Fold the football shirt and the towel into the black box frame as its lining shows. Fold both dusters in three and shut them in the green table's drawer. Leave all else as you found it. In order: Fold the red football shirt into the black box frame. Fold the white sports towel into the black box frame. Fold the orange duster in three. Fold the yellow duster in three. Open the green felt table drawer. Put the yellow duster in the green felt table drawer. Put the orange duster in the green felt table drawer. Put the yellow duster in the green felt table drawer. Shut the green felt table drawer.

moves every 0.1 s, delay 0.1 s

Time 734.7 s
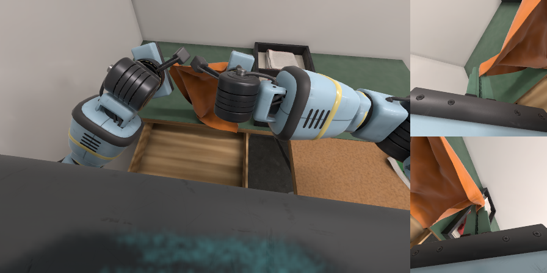C558 R521583357511543589522411540002e591564294 L476583362511544589526585455002e421609281 E508558

E499495
E496477
E491453
E488438
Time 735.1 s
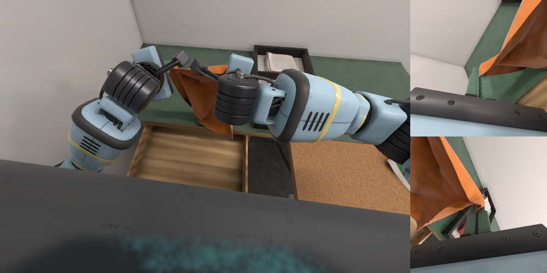C555 R520584356510544589522411541002e590565294 L475584361510544589526585455002e421610279 E507555

E489443
hold
hold
hold
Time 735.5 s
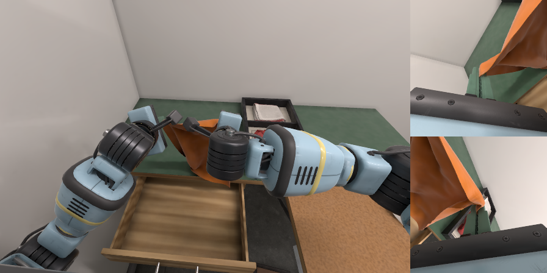C543 R514588354506544590520411542002e588569295 L470588357506544590528585456002e419614273 E505543

hold
hold
hold
hold
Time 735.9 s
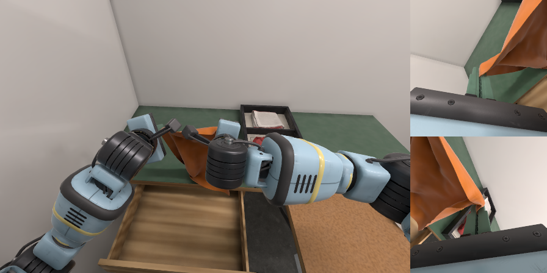C542 R514588354506544590520411542002e587569295 L469588357506544590528585456002e419614272 E505542

hold
R505484505502500500500 L504485504502500501500
R509469509505500500500 L509470509505500501500
R511464511506500499500 L511463511506500500500
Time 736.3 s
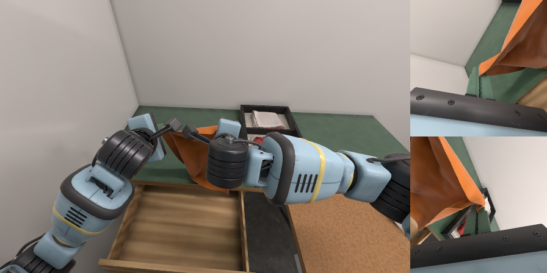C542 R516583355506541591520410540002e589566295 L471584358506542591528587458002e421612277 E505542

R511465511506500499500e509481501 L510465511506501500500
R511464511506500500500e510480501 L509464511506501501500
R511464511506500500500 L510464510506500501500
R510465511506500499500 L510464510506500501500
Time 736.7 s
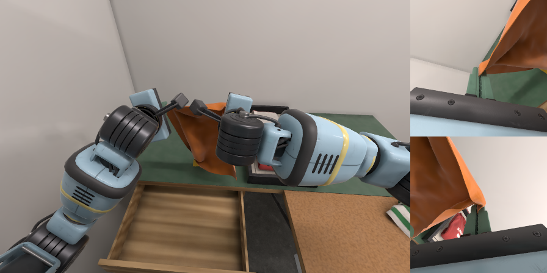C542 R520568360506533594519407532002e593559295 L475568363506534594527590466002e427605286 E505542

R510463511507500499500 L510463511507500500500
R511464511506500500500 L509464511507500500500
R511464511506500500500 L509464510506501500500
R511464511506500499500e507482498 L510463510506501501500
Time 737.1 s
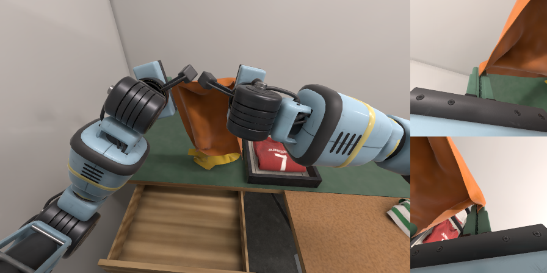C542 R524554364506526596519405524002e595554295 L479554367506526596526593474002e430599292 E505542

R511464510506500499500e507481497 L510464511506500501500
R510464510506500500500e506484497 L510464511506500500500
R510465510506500500500e505486498 L509464510506500500500
R510467510506499500500 L509466509506501500500
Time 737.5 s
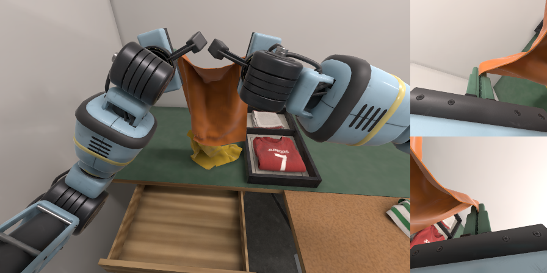C542 R529536369506516599518403515002e598545294 L483536372507516598525595483002e437587301 E505542

R510467509505499500500 L509467508505501500500
R510467507505499499500 L510467507505501500500
R509468507505499499500 L510468507505502500500
R509469507504498500500 L509469507504502499500
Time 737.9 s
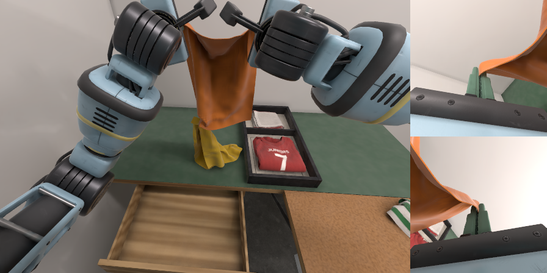C542 R534522373505508600517402507002e600540293 L488522376508509599525596489002e441578305 E505542

R510468508504498500500 L509468507504501499500
R510468508504499500500e504485496 L510468507505501500500
R510468507505499500500 L510469507505501500500
R509468507505499500500 L509468507505502499500
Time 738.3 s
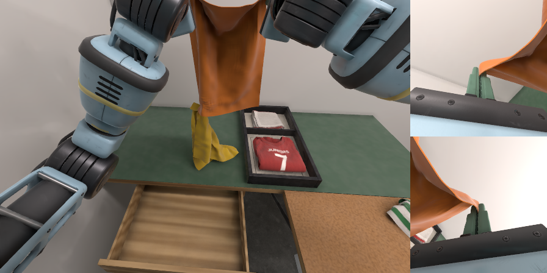C542 R537509376503503600517402503002e602535292 L491510379510503599525597494002e444570307 E505542

R509469507505498500500 L509467507505502499500
R509469507504498499500 L509468507504501500500
R510468508504499499500 L509468507504501500500
R509468508505499500500 L509468507505501500500
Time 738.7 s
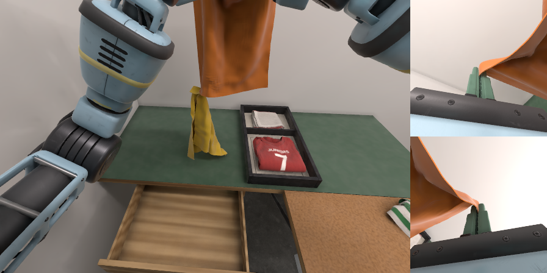C542 R542494379501496600517401496002e602529290 L496494382512496599525597501002e449557309 E505542

R508471507505499500500 L509471507504502499500
R505482504 L505482504503501499500
L501494501
R500500500 L500500500
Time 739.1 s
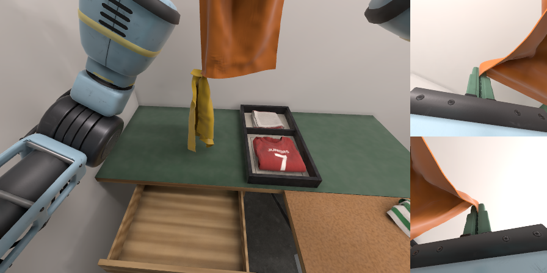C542 R545484382500491600517402491002e601527290 L499484385513491599526596505002e451551310 E505542

hold
hold
hold
E499495
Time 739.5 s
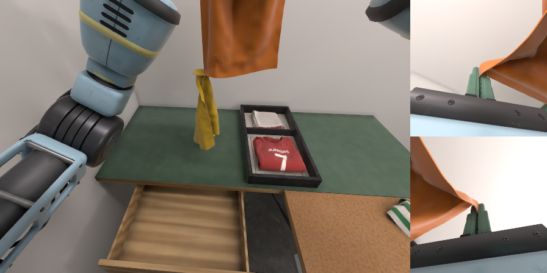C542 R545484382500491600517402491002e601527290 L499484385513491599526596505002e451551310 E505542

E494474
E487447
E482427
E482428
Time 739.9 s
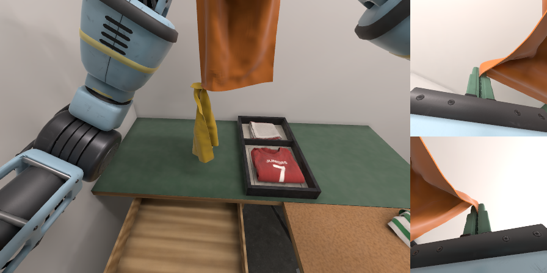C535 R540487382496491600517402492002e599530292 L494487383510491599526596506002e449554307 E503534

E487450
hold
hold
hold
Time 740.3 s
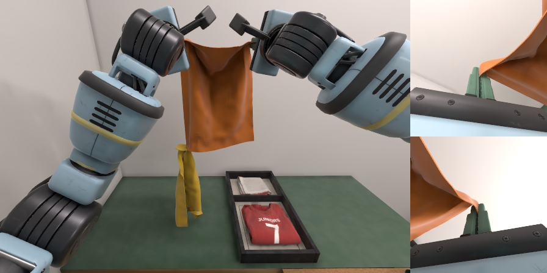C523 R532491383491491599517402493002e596535296 L486492381505491599526596507002e444559303 E500523

hold
hold
hold
hold
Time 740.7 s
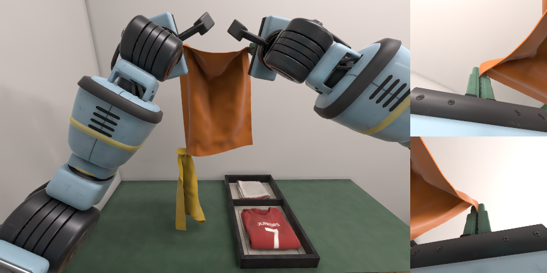C522 R531492383491491599517402493002e596535296 L485492381505491599526596508002e444559302 E500522

hold
hold
hold
hold
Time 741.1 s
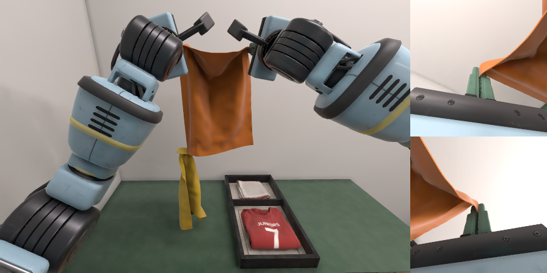C522 R531492383491491599517402493002e595535296 L485492381505491599526596508002e444559302 E500522

hold
hold
hold
hold
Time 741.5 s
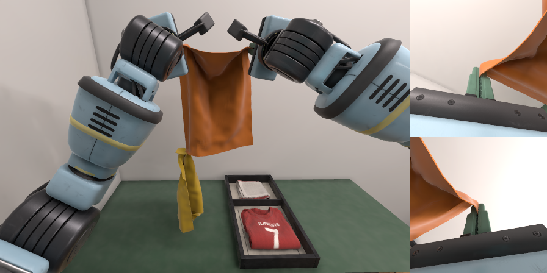C522 R531492383491491599517402493002e595535296 L485492381505491599526596508002e444559302 E500522

hold
hold
hold
hold
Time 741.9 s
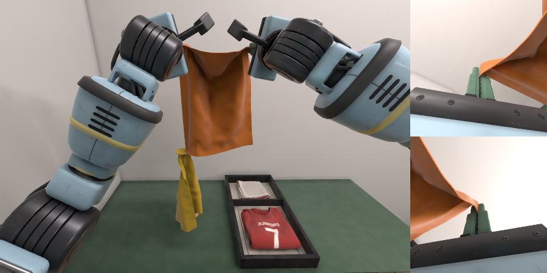C522 R531492383491491599517402493002e595535296 L485492381505491599526596508002e444559302 E500522

hold
hold
hold
hold
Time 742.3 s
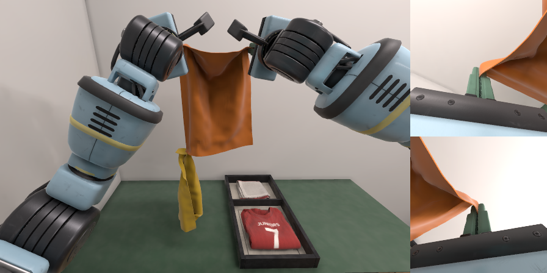C522 R531492383491491599517402493002e595535296 L485492381505491599526596508002e444559302 E500522

hold
hold
hold
hold
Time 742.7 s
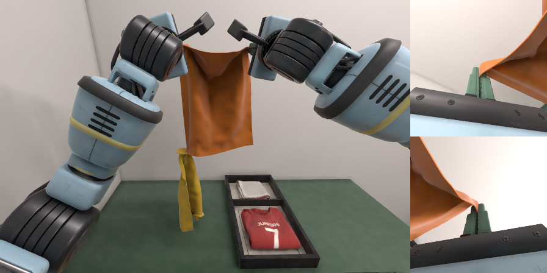C522 R531492383491491599517402493002e595535296 L485492381505491599526596508002e444559302 E500522

hold
R502500500
R504500500e503497498
R505500500
R504499499
R504501500
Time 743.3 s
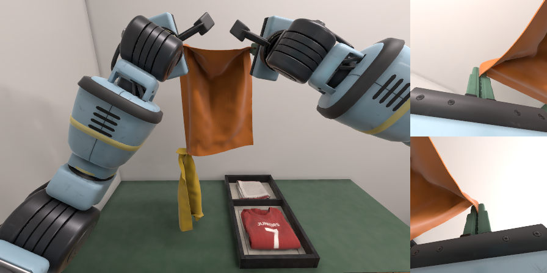C522 R533492383491491599517402493002e597534296 L485492381505491599526596508002e444560303 E500522

R505500500
R505500500
R505500500
R505500500
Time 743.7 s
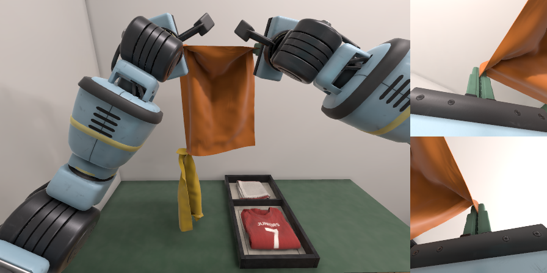C522 R534492383491491599517402493002e598535295 L485492382505491599526596508002e444559302 E500522

R505500500
R505500500
R500500500 L500500500
hold
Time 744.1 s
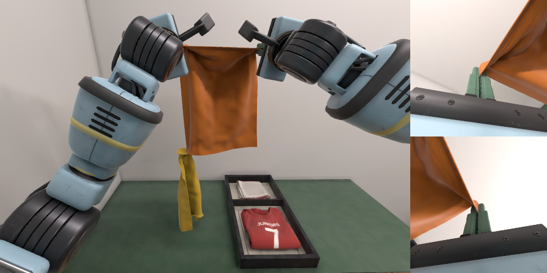C522 R536492383491491599517402493002e599535295 L485492381505491599526596508002e444559302 E500522

hold
hold
hold
hold
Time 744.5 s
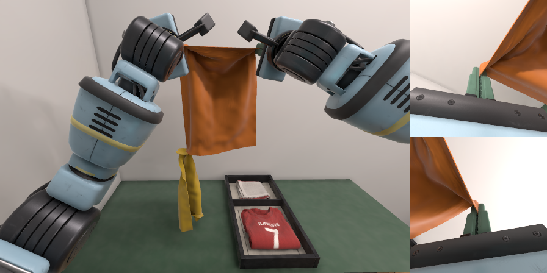C522 R536492383491491599517402493002e599535295 L485492382505491599526596508002e444559303 E500522

hold
hold
hold
R509499503 L510500502500499500500
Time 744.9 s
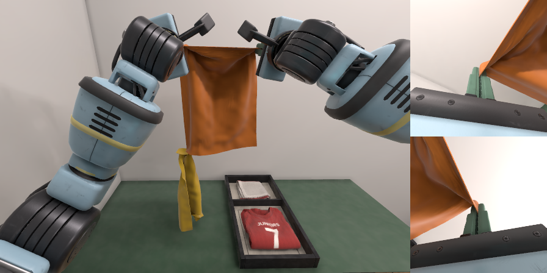C522 R536492383491491599517402493002e599535295 L485492382505491599526596508002e444559303 E500522

R518498506500502499500 L520499505500498500500
R524498507 L525498506501498500500
R523498506500502499500 L524498506501498500500
R521499505500502499500 L522499506500498499500
